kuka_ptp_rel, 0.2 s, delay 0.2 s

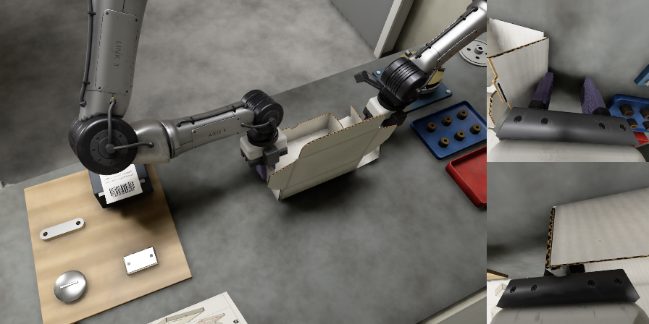R joints 41 34 -102 118 18 -81 98, 297 -102 23, 28 -1 -96, 1 100 -1, 9. L joints 53 50 -107 117 44 -63 81, 305 214 30, -1 -4 -100, 1 100 -4, 48. Torso joints 469. Base. Camera 715 -378 866, -46 24 -85, 43 90 2

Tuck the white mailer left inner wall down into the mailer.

R: GRIP(0.0)
L: PTP_REL {A1 -0.44, A2 1.70, A3 1.05, A4 0.23, A5 3.11, A6 6.72, A7 -3.37}
L: GRIP(49.8)
